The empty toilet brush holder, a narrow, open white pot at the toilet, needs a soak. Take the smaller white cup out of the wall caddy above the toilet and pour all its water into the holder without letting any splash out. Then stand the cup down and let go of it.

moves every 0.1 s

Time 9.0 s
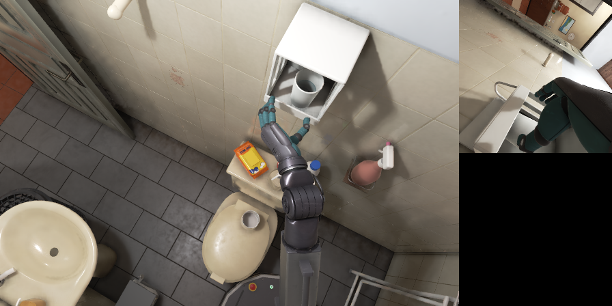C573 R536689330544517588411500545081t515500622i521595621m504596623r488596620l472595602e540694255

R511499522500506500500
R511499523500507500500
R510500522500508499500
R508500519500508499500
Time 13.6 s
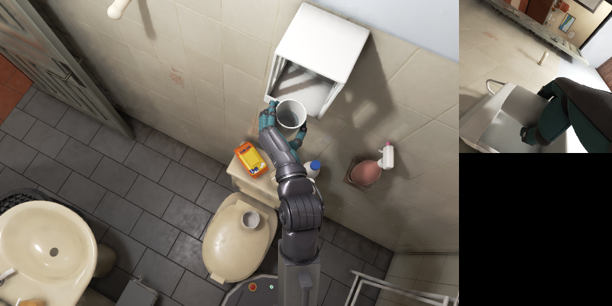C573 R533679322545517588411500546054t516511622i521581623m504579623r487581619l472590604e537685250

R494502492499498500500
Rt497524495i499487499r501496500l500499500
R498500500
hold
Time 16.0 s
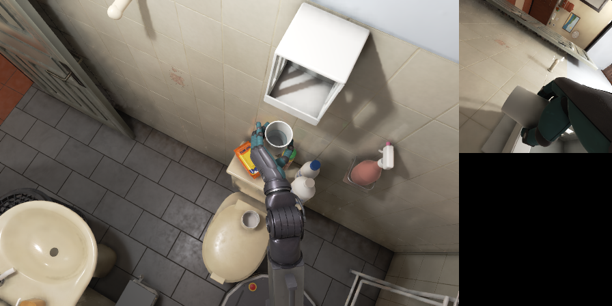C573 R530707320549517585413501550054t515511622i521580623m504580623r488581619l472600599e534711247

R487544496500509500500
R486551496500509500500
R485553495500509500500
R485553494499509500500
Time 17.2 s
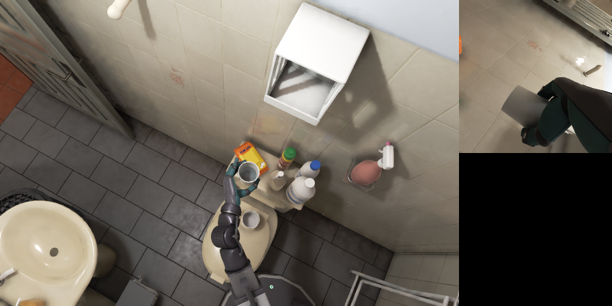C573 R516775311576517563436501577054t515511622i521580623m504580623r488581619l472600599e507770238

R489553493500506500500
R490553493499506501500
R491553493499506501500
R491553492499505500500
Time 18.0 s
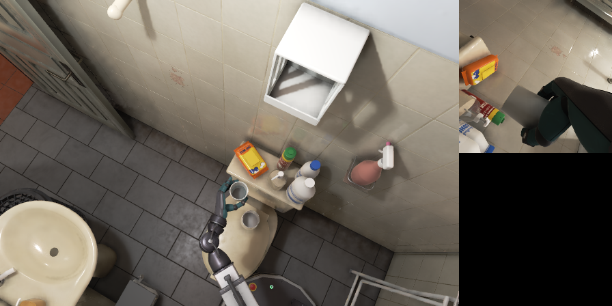C573 R510822304585517550450500586054t515511622i521580623m504580623r488581619l472600599e495808235

R494553492499505501500
R495553492499505500500t501524495m501491499l500499501
R495554492499504500500
R495554491499504501500
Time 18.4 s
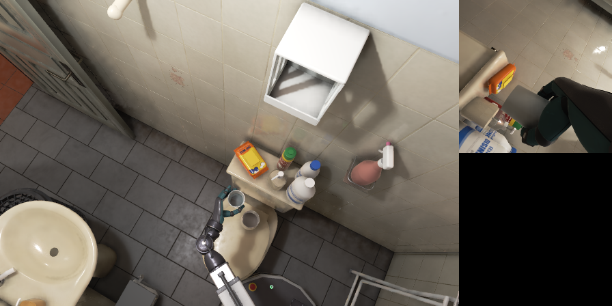C573 R508846300588517544456501590054t515511622i521580623m504579623r488581619l472599600e491827233

R496553491499504501500
R496553491499504501500
R497552491499503502500
R497552491499503504500
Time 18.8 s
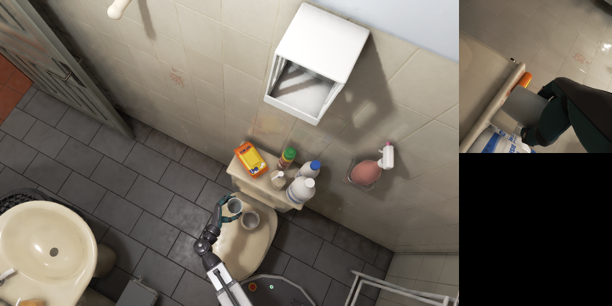C573 R507869296590519539460500592054t516511622i521580623m504579623r488581619l472599600e487845232

R497553490499503505500
R497552490498503506500
R497552490498503507500
R497552490498503507500
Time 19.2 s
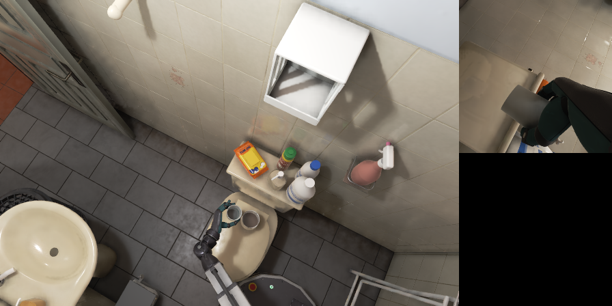C573 R506892291590527535464498593054t516511622i521580623m504579623r488581619l472599600e485862231

R497552490497503508500
R498550490497504508500
R498546491498503508500
R498540492498503508500
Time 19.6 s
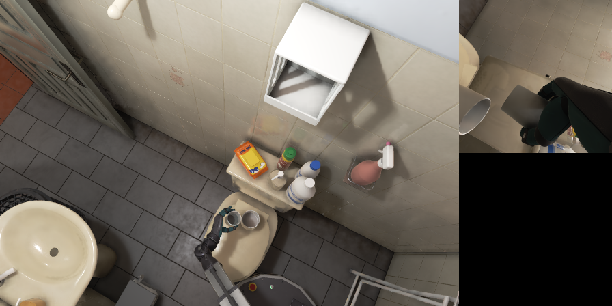C573 R505914287588538530469498595054t516511622i521580623m504579623r488581619l472599600e484877230

R498528494498502506500
R498516496498501503500
R499507498
R500502500500500501500
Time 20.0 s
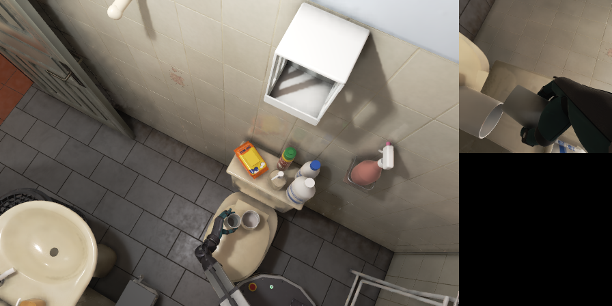C573 R505920285586542528471498596054t516511622i521580623m504579623r488581619l472599600e484882229

hold
hold
hold
hold
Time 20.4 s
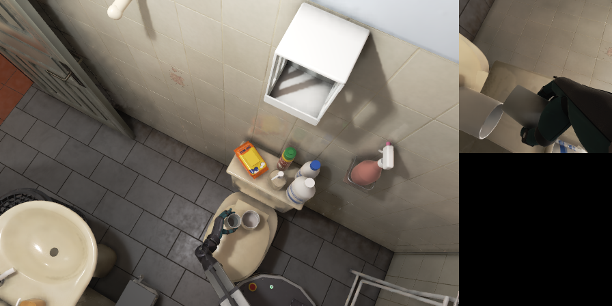C573 R505920286586542528471498596054t516511622i521580623m504579623r488581619l472599600e484882229

hold
R500499501
hold
R500500500t499524495l500499501
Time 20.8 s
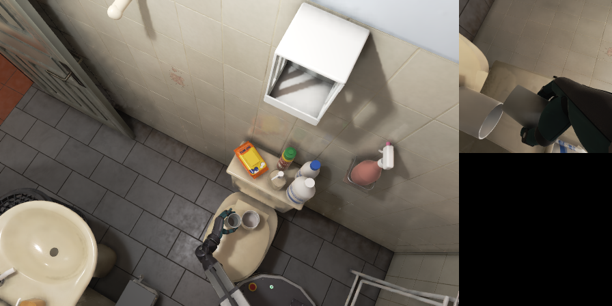C573 R505920286586542528470498596054t516511622i521580623m504579623r488581619l472599600e484882229

hold
hold
R501502501499500501500
R503506502499500503500
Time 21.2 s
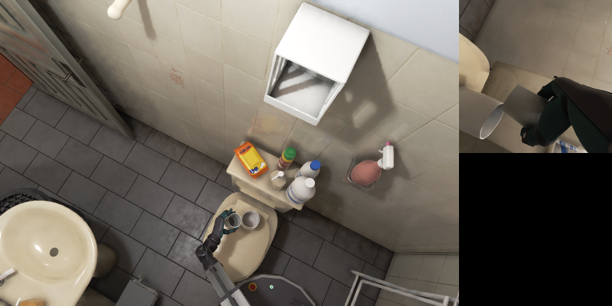C573 R505921286586544527470498596054t515511622i521580623m504579623r488581619l472598600e485882229

R508513503499500505500
R511519503498500507500
R514523504498500510500
R515525505497500513500
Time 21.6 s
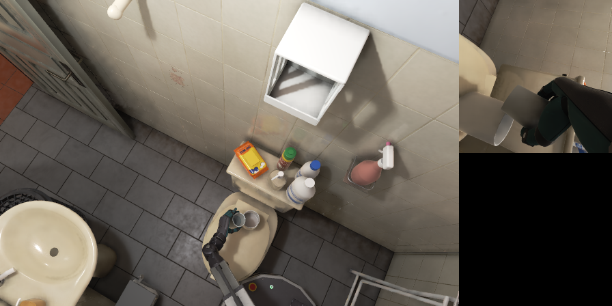C573 R510930287580555526471497596054t515511622i521580623m504579623r488581619l472598600e490885231

R512521504497500516500
R507514503497500517500
R504508501497500517500
R502503501497500516500
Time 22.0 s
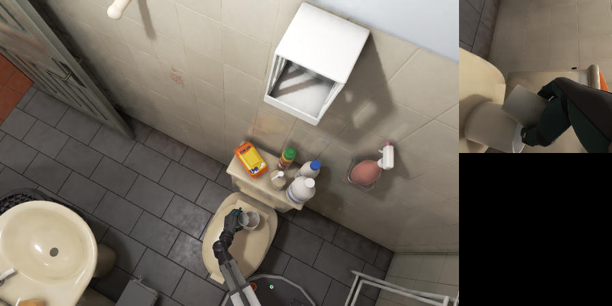C573 R513937288564573523472494596054t515511622i521580623m504579623r488581619l472598600e500885233

R502500500497500515500
R502499501497500514500
R501499501498499512500
R502499500498500510500
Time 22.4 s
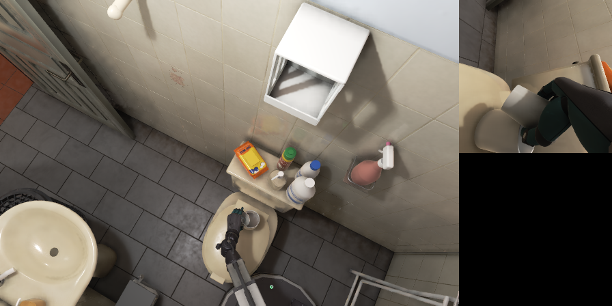C573 R513937288548585520473492596054t515511622i521580623m504579623r488581619l472598600e508880234

R502500500498500508500
R501500501499500507500
R501499500499500507500
R501499500499500507500
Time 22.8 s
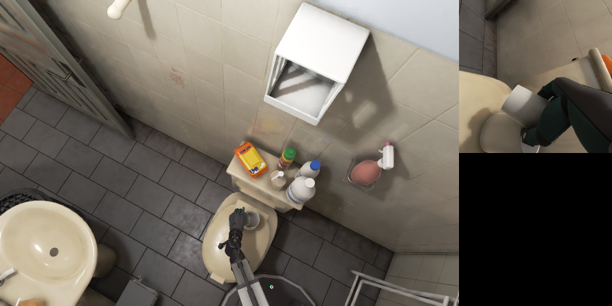C573 R514937288538591518474492596054t515511622i521580623m504579623r488581619l472598600e512878234

R501499500498500506500
R500499501498500506500
R501499501499500507500
R501499500499500507500
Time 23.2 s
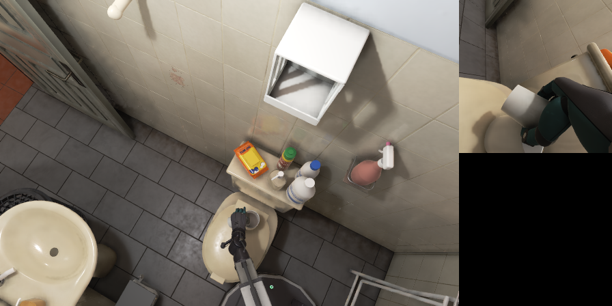C573 R514937289529594517474491596054t515511622i521580623m504579623r488581619l472598600e516877235

R501499500499500506500
R501499501499500506500
R501499500498500507500
R500499500498500507500
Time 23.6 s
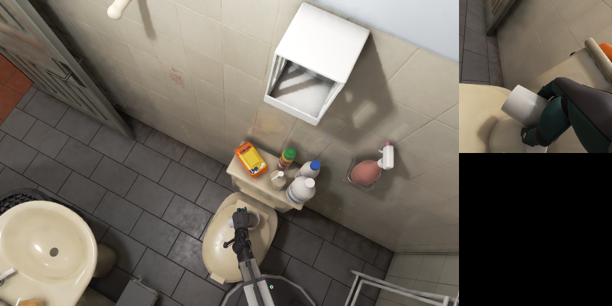C573 R514937288520597514475491596054t515511622i521580623m504579623r488581619l472598600e520876235

R501499501499500506500
R501499501499500506500t502525495i500487499m500491498r500497500l500499500
R501499500498500507500
R501499500499500507500
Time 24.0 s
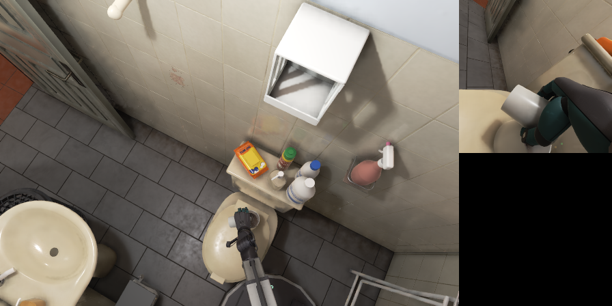C573 R515936289510599513476490597054t516511622i521580623m504579623r488581620l472597600e524875236

R501499500499500507500l500503498
R501499500499500506500
R502499501498500506500
R502499501498500507500
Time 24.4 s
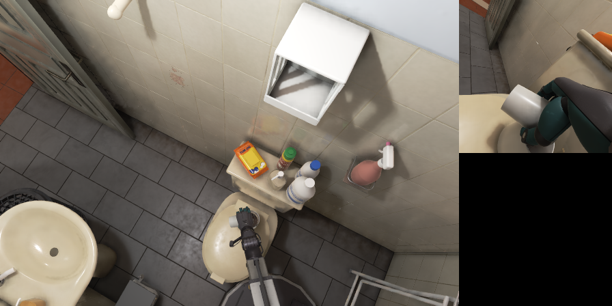C573 R515936289501599511477490597054t516511622i521580623m504579623r488581620l472600599e529875237

R501499501499500507500
R501499501499500507500
R501498500499500507500
R502497500499500506500
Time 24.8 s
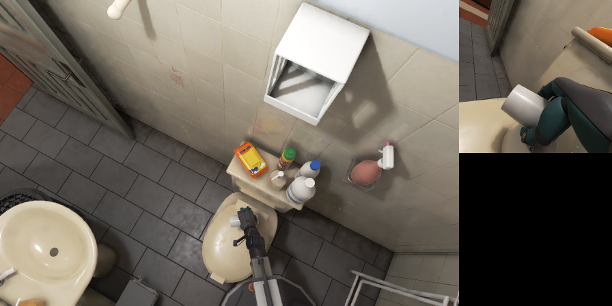C573 R516935289491599509478489597054t516511622i521580623m504579623r488581620l472600599e533875238

R502498501498500507500
R502498501498500508500t500525495
R503496501498500509500
R503496501498500510500
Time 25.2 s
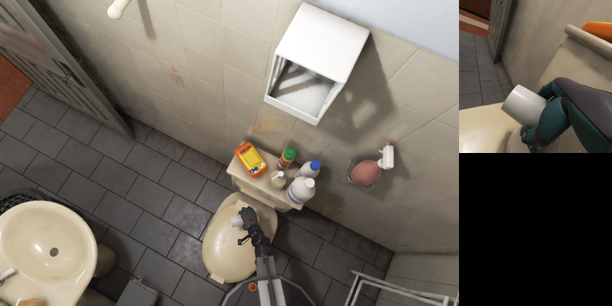C573 R517934289478597506479489597054t516511622i521580623m504579623r488581620l472600599e538875239

R504496501498500511500
R505496501498500513500
R506496501498500513500
R505497502498500512500
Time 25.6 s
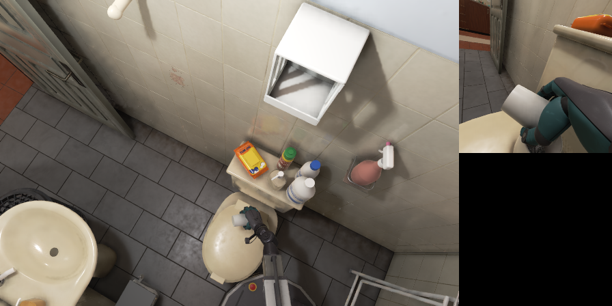C573 R519932289461592504481488598054t516511622i521580623m504579623r488581620l472600599e546876240

R503497501498500509500
R502498501498500505500
R501499500499500502500
hold
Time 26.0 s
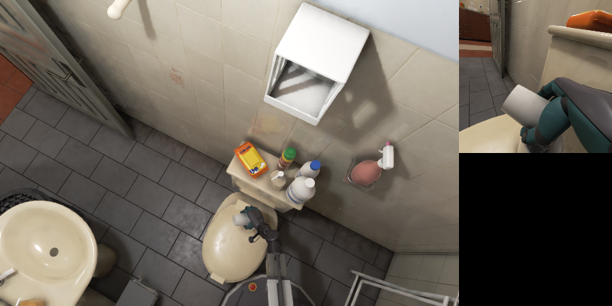C573 R520931290455589502482489598054t516511622i521580623m504579623r488581620l472600599e550877242

hold
hold
hold
Rt499525495
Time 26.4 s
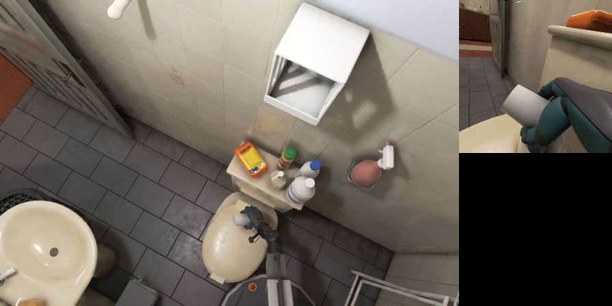C573 R520931290455589502482489598054t516511622i521580623m504579623r488581620l472600599e550877241

hold
hold
hold
hold
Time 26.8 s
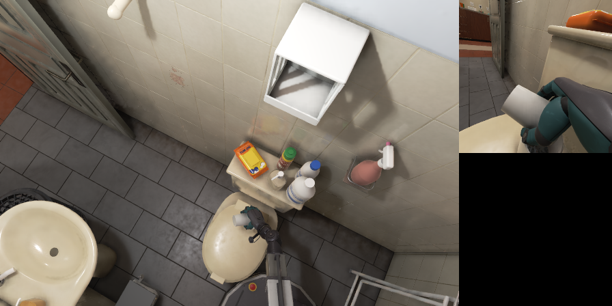C573 R520931290455589502482489598053t515511622i521580623m504579623r488581620l472600599e550877241

hold
hold
hold
hold
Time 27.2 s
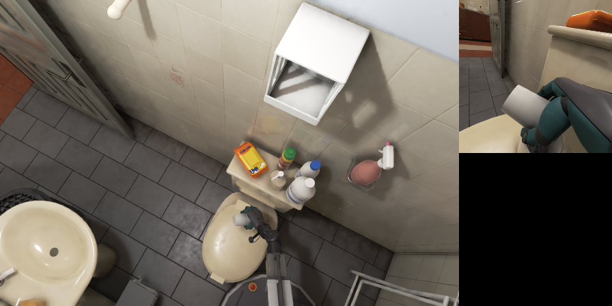C573 R520931290455589502482489598053t515511622i521580623m504579623r488581620l472600599e550877241

hold
hold
hold
hold
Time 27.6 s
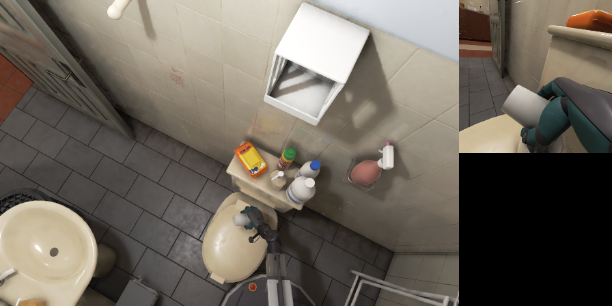C573 R520931290455589502482489598053t515511622i521580623m504579623r488581620l472600599e550877241

hold
hold
hold
hold
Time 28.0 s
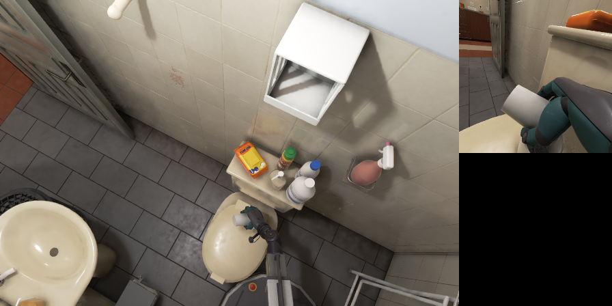C573 R520931290455589502482489598053t515511622i521580623m504579623r488581620l472600599e550877241

hold
hold
hold
hold
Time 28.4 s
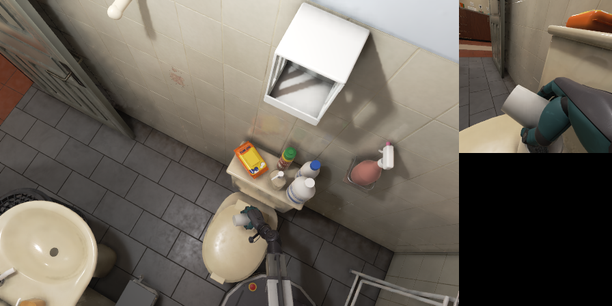C573 R520931290455589502482489598053t515511622i521580623m504579623r488581620l472600599e550877241

Rt501525495
hold
hold
hold
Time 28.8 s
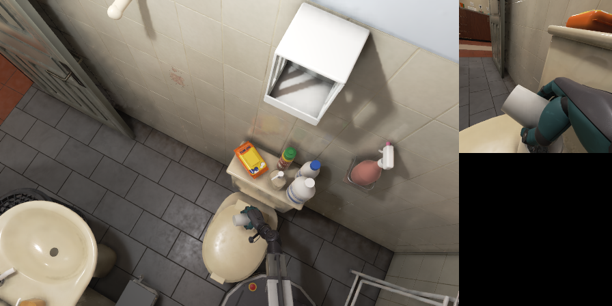C573 R520931290455589502482489598053t515511622i521580623m504579623r488581620l472600599e550877241

hold
R498500500500500498500
R496500499500500495500
R494499498501500490500
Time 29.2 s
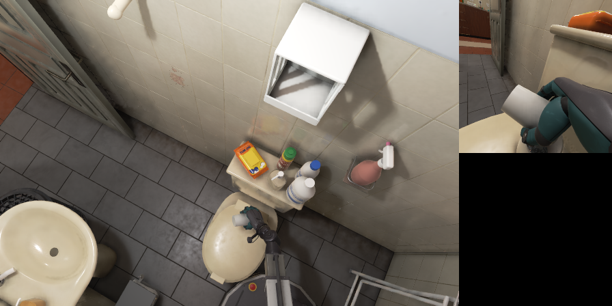C573 R519932289459591502482490598053t515511622i521580623m504579623r488581620l472600599e549877241

R491498497501500486500
R489498496502500483500
R488498495502500482500
R485499495502499482500
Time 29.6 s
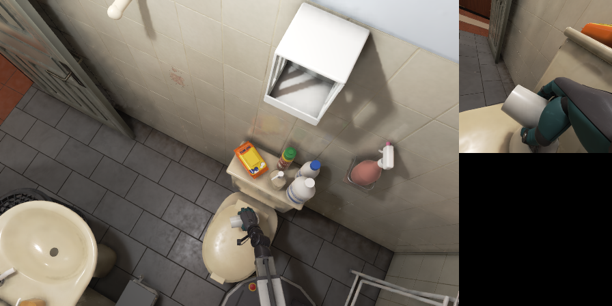C573 R515931287483598504480492598053t515511622i521580623m504579623r488581620l472600599e538872238

R482500495501497481500
R479503494499495481500
R479507492497495482500
R481510491496495482500
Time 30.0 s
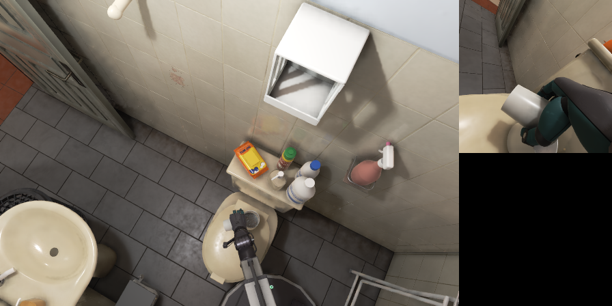C573 R507933284510600502472501596053t515511622i521580623m504579623r488581620l472600599e522870237

R484511491496496482500
R486510492497497482500
R487509493498498481500
R488508493499499481500
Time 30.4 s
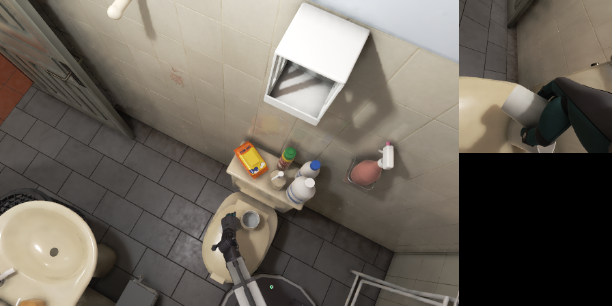C573 R502937280536593499470512595053t515511622i521580623m504579623r488581620l472600599e507872237

R488508493500500481500
R488509493502501481500
R488510492503501482500
R487510490504501482500
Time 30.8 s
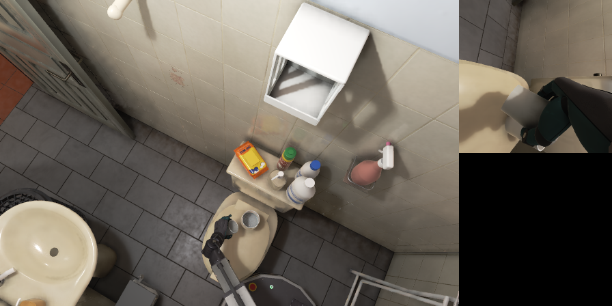C573 R498941277560580502475517595053t515511622i521580623m504579623r488581620l472600599e492879234

R487511489505500482500
R488512488506500482500
R489513488506501482500
R489513488506501482500
